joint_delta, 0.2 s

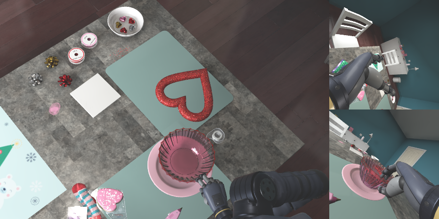R joints -57 21 -22 129 97 92 -69, 162 -364 100, 27 -58 -77, 32 -70 64, 27, tips 15 26 124, 24 67 125, 6 68 125, -10 40 66, -21 39 60. L joints 58 13 -7 107 54 -86 105, 595 69 588, 17 -99 -2, -89 -16 42, 96, tips 15 12 123, 21 -106 124, 4 -106 125, -13 -107 122, -28 -104 102. Torso joints 750. Camera 390 185 1740, -4 -46 -89, -99 -7 8

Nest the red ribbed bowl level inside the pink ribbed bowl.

R487503501531496504481499t500500500i500500500m500499500r500500500l500500500
